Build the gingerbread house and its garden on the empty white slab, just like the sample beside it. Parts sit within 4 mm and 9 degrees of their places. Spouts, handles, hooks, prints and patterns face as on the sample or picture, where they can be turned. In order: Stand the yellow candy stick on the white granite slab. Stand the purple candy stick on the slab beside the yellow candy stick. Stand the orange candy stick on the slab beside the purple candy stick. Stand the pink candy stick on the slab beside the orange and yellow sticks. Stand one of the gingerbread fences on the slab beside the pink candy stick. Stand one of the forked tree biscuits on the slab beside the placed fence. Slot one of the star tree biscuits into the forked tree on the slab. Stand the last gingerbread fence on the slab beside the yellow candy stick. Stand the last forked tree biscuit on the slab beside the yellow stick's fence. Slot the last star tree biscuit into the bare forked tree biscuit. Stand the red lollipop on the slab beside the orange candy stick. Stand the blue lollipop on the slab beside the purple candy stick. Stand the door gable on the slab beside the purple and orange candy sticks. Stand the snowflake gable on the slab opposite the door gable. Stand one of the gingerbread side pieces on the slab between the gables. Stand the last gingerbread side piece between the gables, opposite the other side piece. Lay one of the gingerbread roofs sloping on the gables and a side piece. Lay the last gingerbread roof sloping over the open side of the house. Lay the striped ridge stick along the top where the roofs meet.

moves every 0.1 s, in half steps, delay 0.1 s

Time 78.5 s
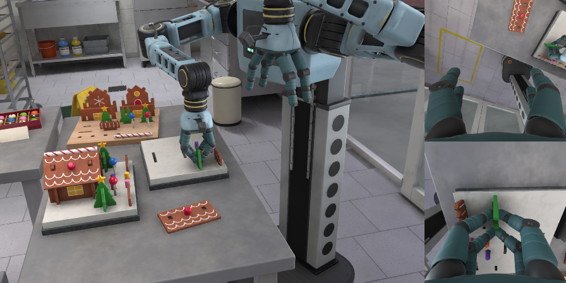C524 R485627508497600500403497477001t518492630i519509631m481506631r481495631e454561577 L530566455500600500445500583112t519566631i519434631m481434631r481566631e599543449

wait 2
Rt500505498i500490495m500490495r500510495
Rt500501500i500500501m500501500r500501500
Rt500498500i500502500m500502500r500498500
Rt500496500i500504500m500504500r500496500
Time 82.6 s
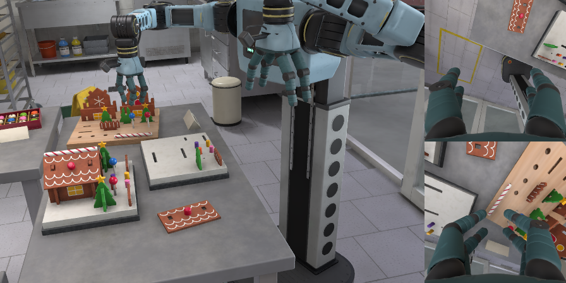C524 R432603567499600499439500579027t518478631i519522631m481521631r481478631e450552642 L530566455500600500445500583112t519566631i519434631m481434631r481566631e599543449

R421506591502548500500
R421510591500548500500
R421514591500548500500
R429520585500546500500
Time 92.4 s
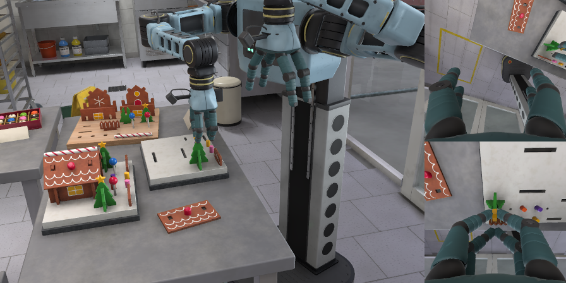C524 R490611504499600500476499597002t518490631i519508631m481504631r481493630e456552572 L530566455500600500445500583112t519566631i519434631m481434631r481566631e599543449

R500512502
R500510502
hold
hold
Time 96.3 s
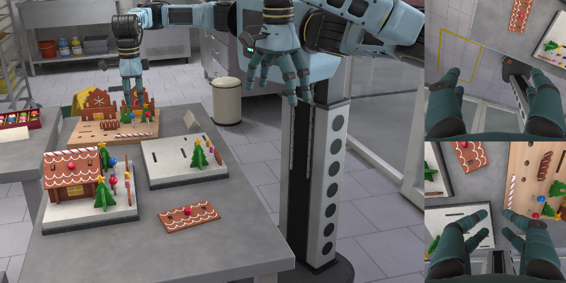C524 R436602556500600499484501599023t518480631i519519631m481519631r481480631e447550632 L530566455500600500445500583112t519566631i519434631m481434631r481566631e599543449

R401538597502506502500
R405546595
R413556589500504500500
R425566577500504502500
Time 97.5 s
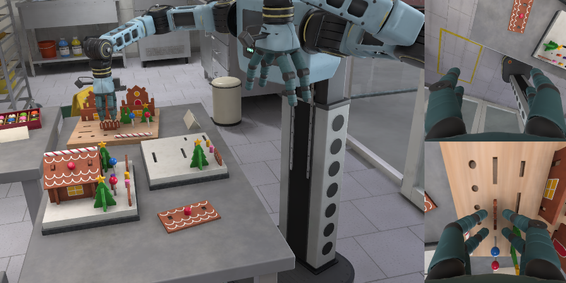C524 R408622583500600500490500599023t518480631i519519631m481519631r481480631e452555645 L530566455500600500445500583112t519566631i519434631m481434631r481566631e599543449

hold
R502508502t500505500i500495500m500494500r500505500
R502518502
R502528502500502498500t500505500i500495500m500494500
R500534500t500505500i500495500m500494500r500505500
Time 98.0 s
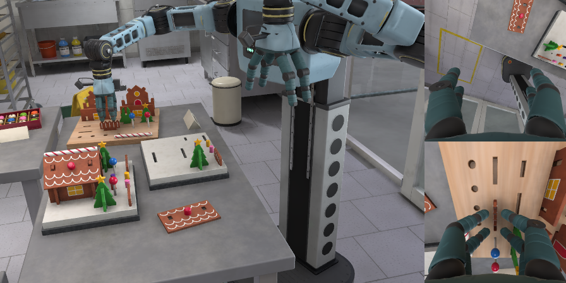C524 R408623583499600500490500599017t518483631i519516631m481516631r481483631e452556645 L530566455500600500445500583112t519566631i519434631m481434631r481566631e599543449

R500528500t500505500i500495500m500494500r500505500
R500520500t500505500i500495500m500494500r500505500
Rt500505500i500495500m500494500r500505500
Rt500503500i500495500m500499500r500500501
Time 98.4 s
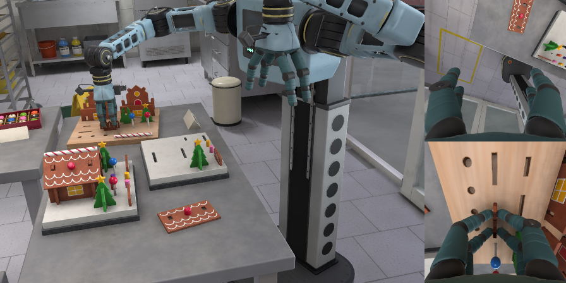C524 R408628583501600500491500600006t518489631i519511631m481510632r481489631e451557644 L530566455500600500445500583112t519566631i519434631m481434631r481566631e599543449

Rt500503499i500495498m500494497r500504498
Rt500507496i500488494m500487493r500512494
R502496500t500512494i500482490m500480489r500519490
R502488500t500512494i500482490
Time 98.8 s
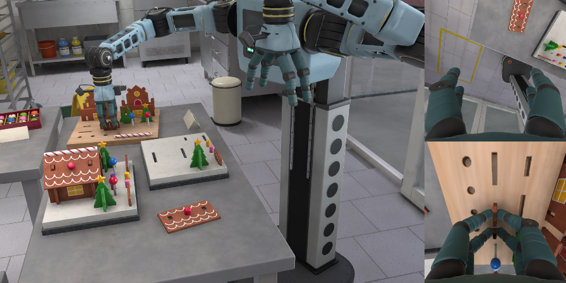C524 R408628583500600500491500600002t518491631i519509631m481508631r481490631e451557644 L530566455500600500445500583112t519566631i519434631m481434631r481566631e599543449

R502476500
R504464500r500518491
R512456498500508500500
R526450492502520500500
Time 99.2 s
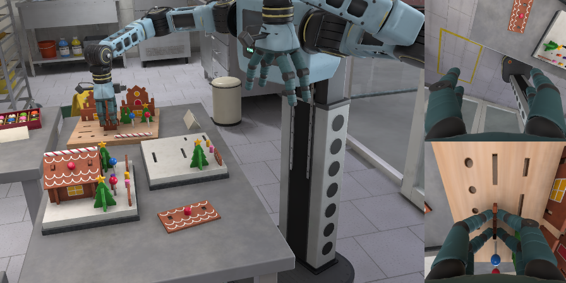C524 R408626582500600500490500600001t518491630i519508631m481508631r481490631e452557644 L530566455500600500445500583112t519566631i519434631m481434631r481566631e599543449

R550450484502532500500
R572454473500540500500e504482510
R588462465500546500500
R598468461500548500500
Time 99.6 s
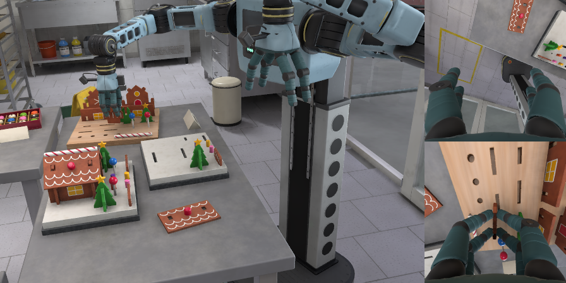C524 R414618580500600500504500600001t518491630i519508631m481508631r481490631e453554646 L530566455500600500445500583112t519566631i519434631m481434631r481566631e599543449

R602476461500550498500
R604480461500548498500
R604484461500548498500
R606488459500548498500
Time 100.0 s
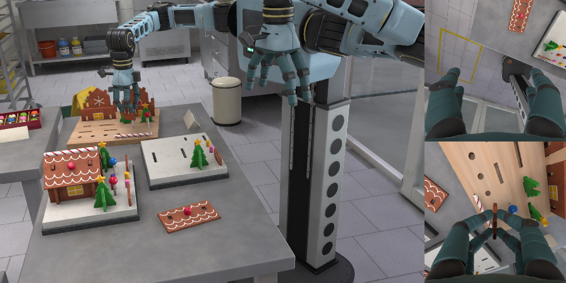C524 R429613574499600500531500595001t518491630i519508631m481508631r481490631e453553647 L530566455500600500445500583112t519566631i519434631m481434631r481566631e599543449

R606490459500550498500
R606492459500550498500
R606494459500550498500
R606498459500548498500e478498452
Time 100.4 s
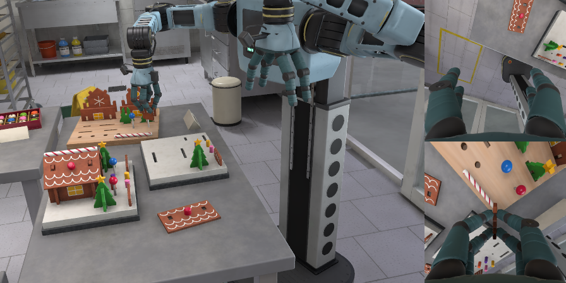C524 R446612567500600500556500583001t518491630i519508631m481508631r481490631e451553643 L530566455500600500445500583112t519566631i519434631m481434631r481566631e599543449

R606500459498548498500
R604502461498548500500
R604504461500550500500
R604508461500550498500
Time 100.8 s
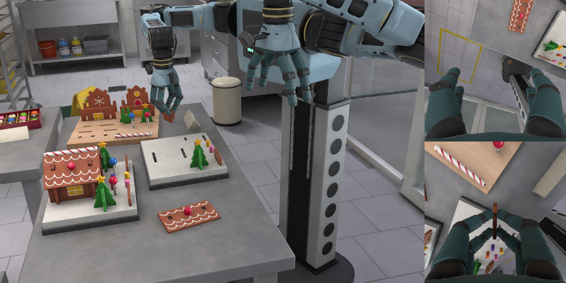C524 R463612560500600500576500565001t518491630i519508631m481508631r481490631e447553635 L530566455500600500445500583112t519566631i519434631m481434631r481566631e599543449

R604514461500550498500
R600518461498548498500
R588526467498544498500
R572532473498538498500
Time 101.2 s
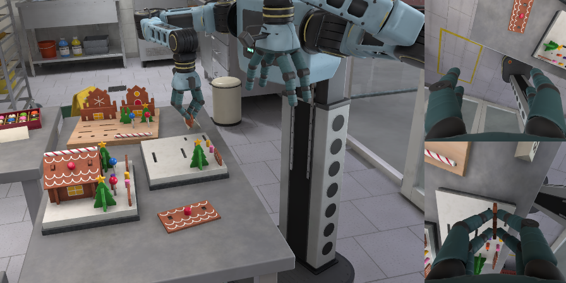C524 R479613554499600500591500542001t518491630i519508631m481507631r481490631e444556621 L530566455500600500445500583112t519566631i519434631m481434631r481566631e599543449

R548534486500528498500
R526534494
R510526500500508500500
R502518502
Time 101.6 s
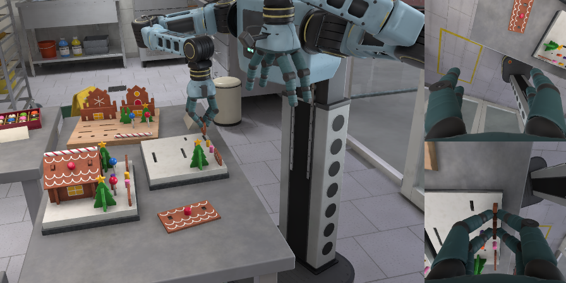C524 R489619550500600500597500525001t518491630i519508631m481507631r481490631e444560612 L530566455500600500445500583112t519566631i519434631m481434631r481566631e599543449

R500508502
R500502502498500500500
hold
hold
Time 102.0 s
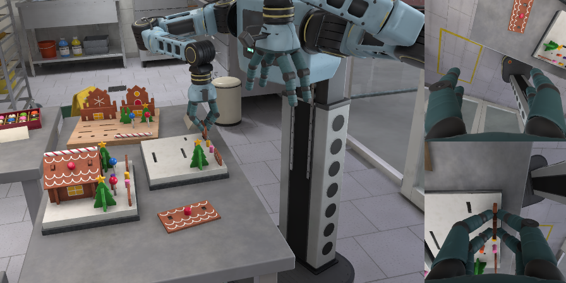C524 R489621550500600500597500524001t518491630i519508631m481507631r481490631e444561611 L530566455500600500445500583112t519566631i519434631m481434631r481566631e599543449

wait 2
R500500502
hold
R500500504
R500500504
hold
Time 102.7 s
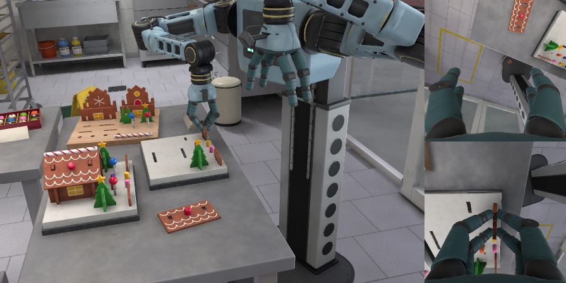C524 R489621550500600500597500524001t518491630i519508631m481507631r481490631e444561612 L530566455500600500445500583112t519566631i519434631m481434631r481566631e599543449

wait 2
R500502504500498502500
R500504506502494502500
R502506506
R502508504
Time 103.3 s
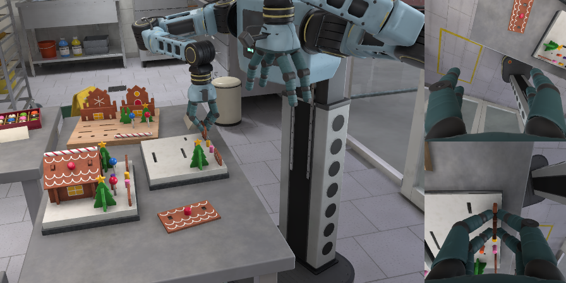C524 R489621550499600500597501525001t518491630i519508631m481507631r481490631e444561612 L530566455500600500445500583112t519566631i519434631m481434631r481566631e599543449

R502512502
R500514502m500482491r500519490
R500514502
R500512502
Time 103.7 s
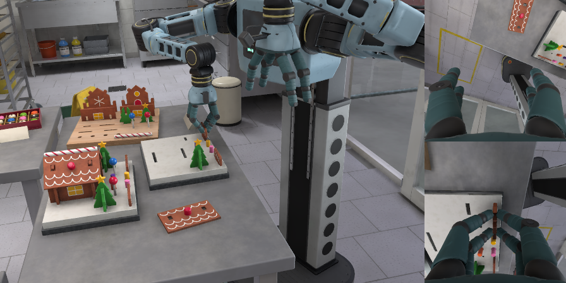C524 R489623550499600501596500527001t518491630i519508631m481508631r481490631e444562611 L530566455500600500445500583112t519566631i519434631m481434631r481566631e599543449

R500512504
R500512504
R500514504
R500512502
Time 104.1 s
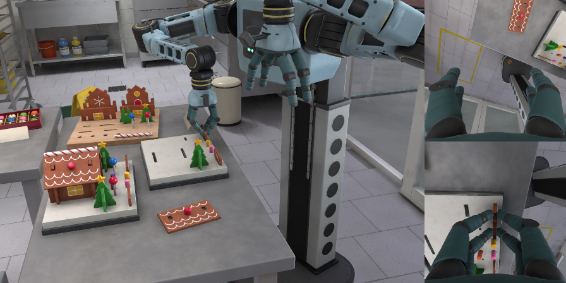C524 R489625550499600501596500527001t518491630i519508631m481508631r481490630e445563612 L530566455500600500445500583112t519566631i519434631m481434631r481566631e599543449

R500510502
hold
hold
hold
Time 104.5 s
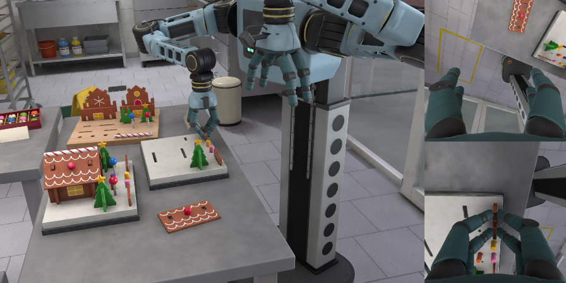C524 R489627550499600501596501527001t518491630i519508631m481508631r481491630e445564612 L530566455500600500445500583112t519566631i519434631m481434631r481566631e599543449

R500500502
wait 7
Rt500510495i500483491r500518491
Rt500505498i500491496m500491496r500509496
Rt500499500i500501500m500501500r500499500
R500502502t500498500i500502500m500502500r500498500
Rt500496500i500504500m500504500r500496500
Rt500488500i500512500m500513500r500488500
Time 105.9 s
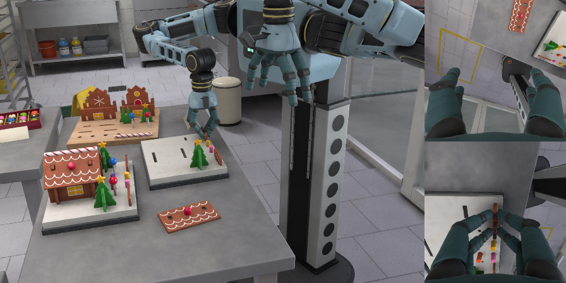C524 R489627550499600501596501527005t518490631i519510631m481509631r481489631e445564612 L530566455500600500445500583112t519566631i519434631m481434631r481566631e599543449

Rt500488500i500513500m500514500r500488500
Rt500492500i500509500m500510500r500492500
hold
Rm500501500
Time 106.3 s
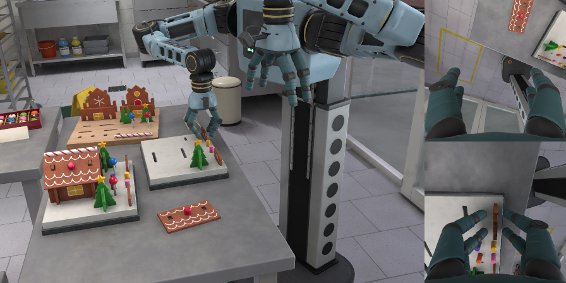C524 R489627550499600501596500527028t518478631i519522631m481522631r481478631e445564612 L530566455500600500445500583112t519566631i519434631m481434631r481566631e599543449

hold
hold
hold
R502496502
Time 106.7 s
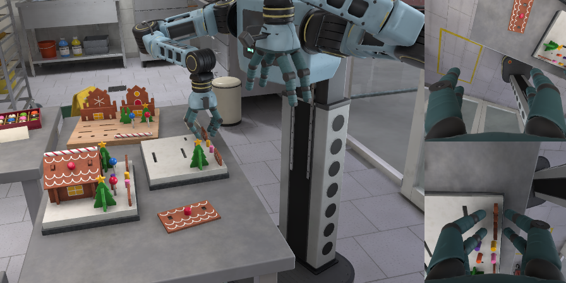C524 R489627550499600501596501527029t518477631i519523631m481523631r481477631e445564612 L530566455500600500445500583112t519566631i519434631m481434631r481566631e599543449

R502492502
R502482502
R500472504
R496458506498494500500
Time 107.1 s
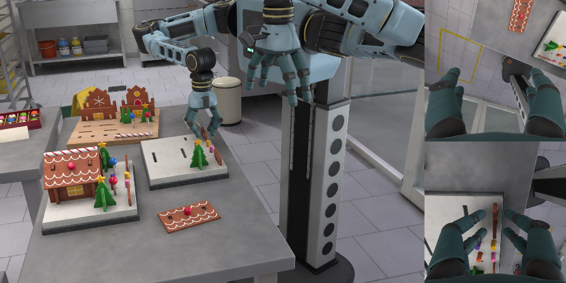C524 R489626550499600501596501527029t518477631i519523631m481523631r481477631e445564611 L530566455500600500445500583112t519566631i519434631m481434631r481566631e599543449

R486448512498482500500
R468442524500470500500
R448444540500460500500
R432450553500452500500
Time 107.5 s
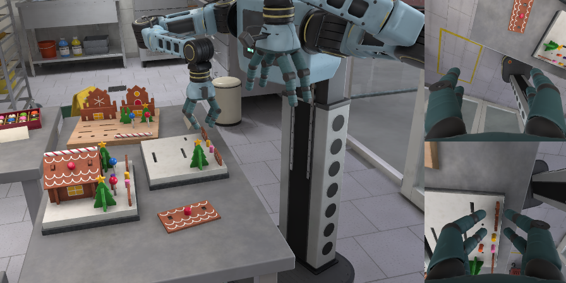C524 R487619552499600500594501534029t518477631i519523631m481523631r481477631e444560615 L530566455500600500445500583112t519566631i519434631m481434631r481566631e599543449

R421458561500450500500
R417466565502448500500
R413472567502448500500
R413478567502448500500
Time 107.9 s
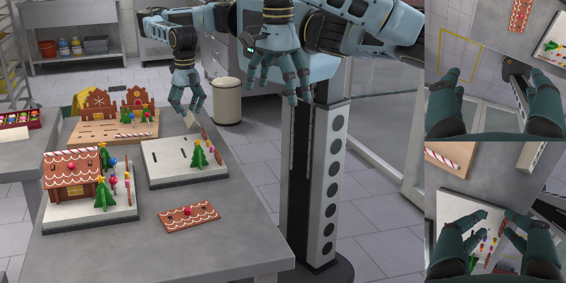C524 R475611560500600499582501558029t518477631i519523631m481523631r481477631e446555631 L530566455500600500445500583112t519566631i519434631m481434631r481566631e599543449

R413484567500448500500
R413488567500448500500
R411490567500448502500
R411492567500448502500
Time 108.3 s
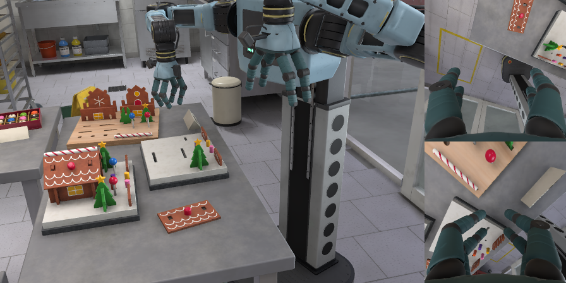C524 R461608571501600499562500579029t518477631i519523631m481523631r481477631e453553647 L530566455500600500445500583112t519566631i519434631m481434631r481566631e599543449

R411494567500448502500
R413498567500446502500
R413502567500446502500
R413506567502448502500
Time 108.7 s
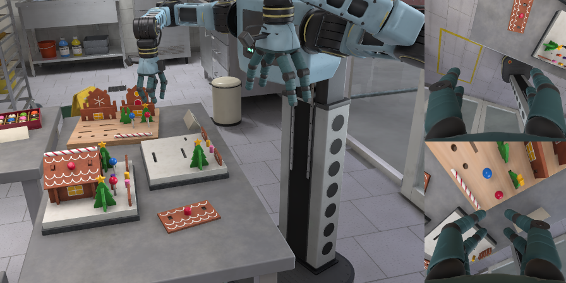C524 R446607581501600499537501593029t518477631i519523631m481523631r481477631e460552657 L530566455500600500445500583112t519566631i519434631m481434631r481566631e599543449

R413510567502448502500
R419518563500450502500
R427528555500454500500
R446534541500464500500
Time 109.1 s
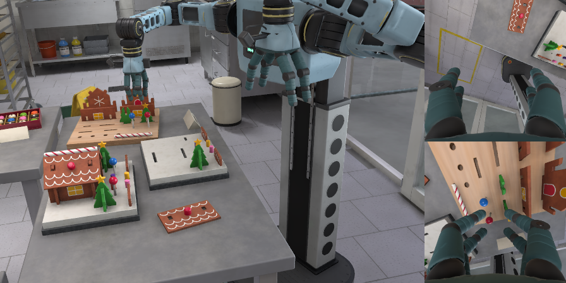C524 R432609592501600499508500600029t518477631i519523631m481523631r481477631e464551661 L530566455500600500445500583112t519566631i519434631m481434631r481566631e599543449

R468536524500476502500
R488530510500486502500
R498522504
R502512502
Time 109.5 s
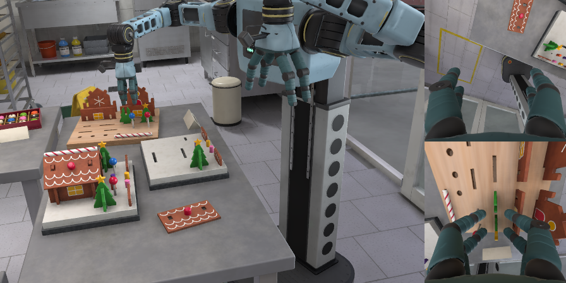C524 R424614597501600499492501600029t518477631i519523631m481523631r481477631e465552662 L530566455500600500445500583112t519566631i519434631m481434631r481566631e599543449

hold
hold
hold
hold
hold
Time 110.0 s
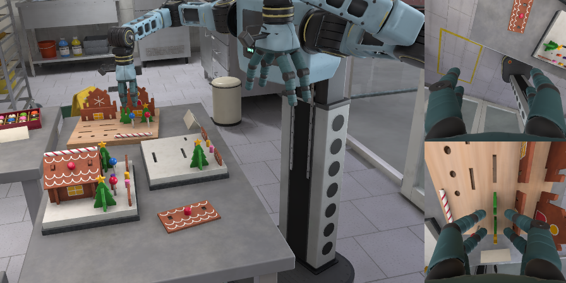C524 R424616597501600500491501600029t518477631i519523631m481523631r481477631e465552662 L530566455500600500445500583112t519566631i519434631m481434631r481566631e599543449

hold
R502498498
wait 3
R502502502i500499500m500498500
R504516502t500504500i500495500m500495500r500504500
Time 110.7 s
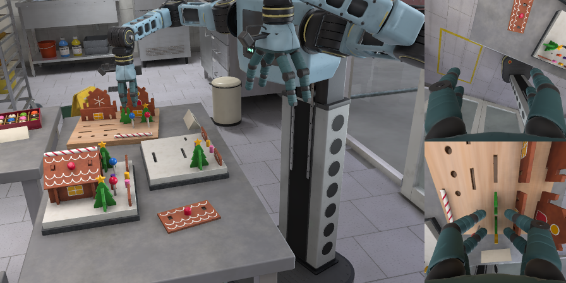C524 R424616597501600500491501600029t518477631i519523631m481523631r481477631e465552662 L530566455500600500445500583112t519566631i519434631m481434631r481566631e599543449

R504532502m500495500
R504554500t500504500i500495500m500495500r500504500
R502566500500498502500t500504500i500495500m500495500r500504500
R502560500t500504500i500495500m500495500r500504500
